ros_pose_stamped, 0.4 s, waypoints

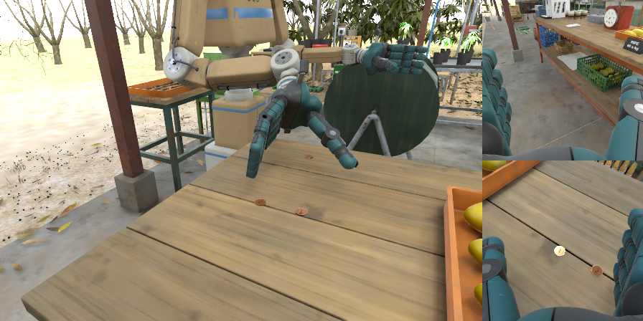R 509 -599 101, 43 -74 -52, -84 -54 8, 156, tips 0 -96 181, 43 93 184, 14 93 184, -14 93 184, -43 93 184. L 617 259 180, 90 -44 -7, -44 -90 -1, 156, tips 0 97 180, 43 -93 183, 14 -93 183, -14 -93 183, -43 -93 183. Camera 691 -1119 344, -48 77 -42, 86 51 -4
right_pose: {position: {x: 0.5087, y: -0.5994, z: 0.1005}, orientation: {x: 0.774, y: -0.399, z: 0.413, w: 0.266}}
right_gripper: {position: 0.1564}
right_thumb: {thumb_x: 0.0000, thumb_y: -0.0959, thumb_z: 0.1806}
right_index: {index_x: 0.0427, index_y: 0.0929, index_z: 0.1836}
right_middle: {middle_x: 0.0142, middle_y: 0.0929, middle_z: 0.1836}
right_ring: {ring_x: -0.0142, ring_y: 0.0929, ring_z: 0.1836}
right_little: {little_x: -0.0427, little_y: 0.0929, little_z: 0.1836}
left_pose: {position: {x: 0.6170, y: 0.2588, z: 0.1798}, orientation: {x: 0.712, y: -0.170, z: 0.664, w: 0.150}}
left_gripper: {position: 0.1564}
left_thumb: {thumb_x: 0.0000, thumb_y: 0.0966, thumb_z: 0.1802}
left_index: {index_x: 0.0427, index_y: -0.0934, index_z: 0.1834}
left_middle: {middle_x: 0.0142, middle_y: -0.0934, middle_z: 0.1834}
left_ring: {ring_x: -0.0142, ring_y: -0.0934, ring_z: 0.1834}
left_little: {little_x: -0.0427, little_y: -0.0934, little_z: 0.1834}

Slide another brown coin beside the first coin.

right_pose: {position: {x: 0.5185, y: -0.6031, z: 0.0794}, orientation: {x: 0.775, y: -0.398, z: 0.413, w: 0.266}}
right_thumb: {thumb_x: 0.0000, thumb_y: -0.0958, thumb_z: 0.1806}
right_index: {index_x: 0.0427, index_y: 0.0928, index_z: 0.1837}
right_middle: {middle_x: 0.0142, middle_y: 0.0928, middle_z: 0.1837}
right_ring: {ring_x: -0.0142, ring_y: 0.0928, ring_z: 0.1837}
right_little: {little_x: -0.0427, little_y: 0.0935, little_z: 0.1832}
left_pose: {position: {x: 0.6169, y: 0.2590, z: 0.1799}, orientation: {x: 0.712, y: -0.170, z: 0.665, w: 0.150}}
